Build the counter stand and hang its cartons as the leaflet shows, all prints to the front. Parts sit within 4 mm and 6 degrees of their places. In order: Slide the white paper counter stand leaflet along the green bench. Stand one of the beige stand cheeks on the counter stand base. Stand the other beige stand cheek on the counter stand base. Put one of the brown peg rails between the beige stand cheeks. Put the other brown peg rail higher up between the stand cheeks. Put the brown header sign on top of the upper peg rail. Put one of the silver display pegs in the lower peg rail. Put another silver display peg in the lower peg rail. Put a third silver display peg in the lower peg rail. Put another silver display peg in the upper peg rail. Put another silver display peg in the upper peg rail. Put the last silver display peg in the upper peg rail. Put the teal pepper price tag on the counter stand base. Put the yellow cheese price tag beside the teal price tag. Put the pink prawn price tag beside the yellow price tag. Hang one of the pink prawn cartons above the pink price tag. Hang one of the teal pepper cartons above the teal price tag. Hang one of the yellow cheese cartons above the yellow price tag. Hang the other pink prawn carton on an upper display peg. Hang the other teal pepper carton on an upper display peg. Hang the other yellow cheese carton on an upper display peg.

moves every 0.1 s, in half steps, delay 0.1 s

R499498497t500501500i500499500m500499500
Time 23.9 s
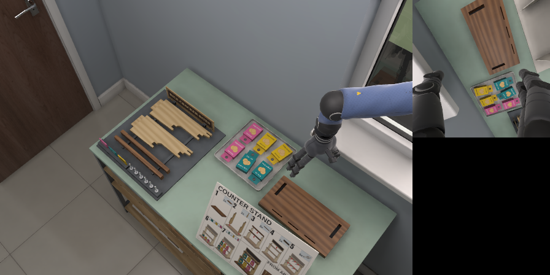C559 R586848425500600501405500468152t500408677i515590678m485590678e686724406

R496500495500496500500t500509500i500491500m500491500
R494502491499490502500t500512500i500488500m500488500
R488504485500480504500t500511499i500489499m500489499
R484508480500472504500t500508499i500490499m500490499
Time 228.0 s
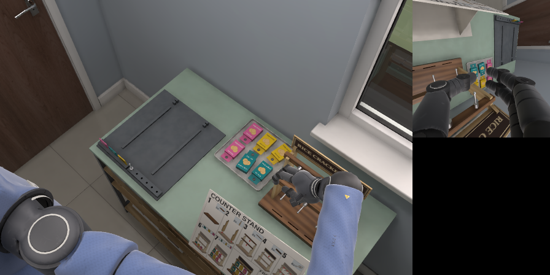C559 R551827393458577547455437563019t500479677i515520678m485520678e539725258

R390504529505524526500
R391504531505524526500
R391504531503524525500
R391504531503526525500
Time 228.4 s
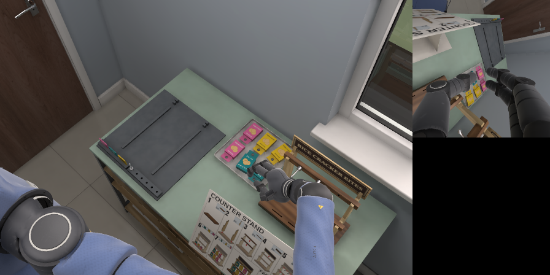C559 R529828400454568556479430568019t500479677i515520678m485520678e537727253

R390506529505526524500
R390506529505524524500
R390510529505524526500
R390516529503524528500
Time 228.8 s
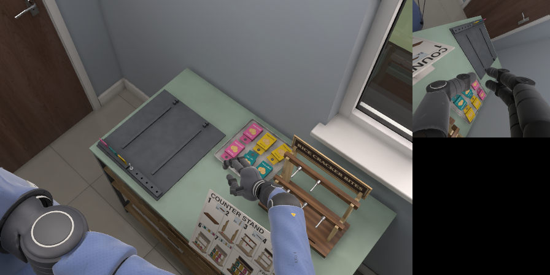C559 R507829407454560566503427568019t500479677i515520678m485520678e536728252

R393522530503522528500e516518535
R393526530503520528500e520518550
R388534533505522531500
R388540530504520532500
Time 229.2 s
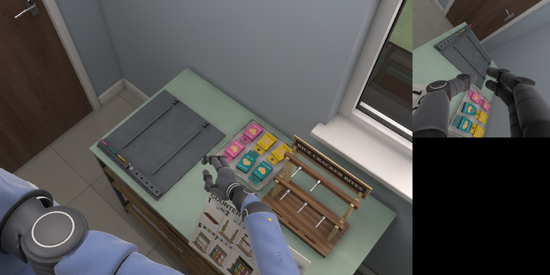C559 R486833414454550574527428565019t500479677i515520678m485520678e539732258

R399550525503518530500
R403554524503516530500
R406560525504514532500e511578589
R409566525504514532500e505588594
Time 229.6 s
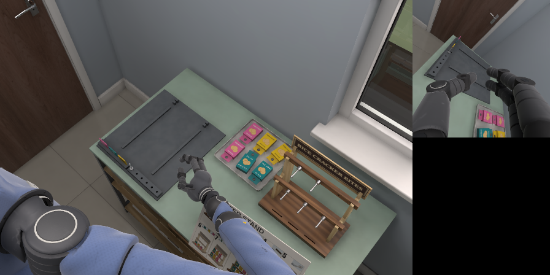C559 R465843421455538580550436558019t500479677i515520678m485520678e543743275

R411570524504514532500e495600591
R412570523504512532500e482612583
R409570522504512532500e473618577
R409572522504512532500e462624573
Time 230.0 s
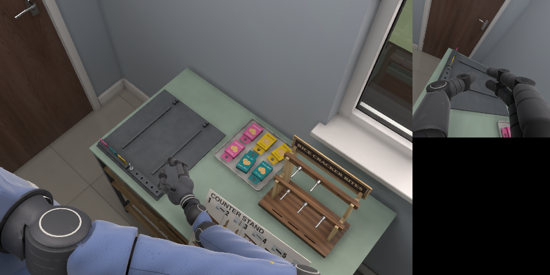C559 R447857426454526585568449552019t500479677i515520678m485520678e543763294

R411572524504512532500e452628566
R411572524503512530500e441630558
R411572524503512530500e433628550
R411570524503512530500e422628543
